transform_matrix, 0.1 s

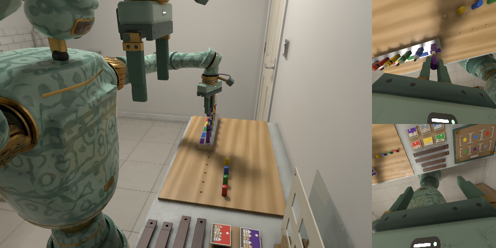R 377 -164 478, 0 0 -100, 0 -100 0, 110. L 417 404 199, 0 0 -100, -49 -87 0, 17. Base. Camera 512 -542 590, -18 88 -43, 98 20 -1
right matrix: 1.000 -0.001 -0.004 0.377 -0.001 -1.000 0.000 -0.164 -0.004 0.000 -1.000 0.478; gripper: 0.110
left matrix: 0.873 -0.488 0.005 0.417 -0.488 -0.873 -0.003 0.404 0.006 0.000 -1.000 0.199; gripper: 0.017
base: 0.000 0.000 0.000

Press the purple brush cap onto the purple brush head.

left matrix: 0.873 -0.488 0.006 0.418 -0.488 -0.873 -0.002 0.404 0.006 -0.001 -1.000 0.198; gripper: 0.009
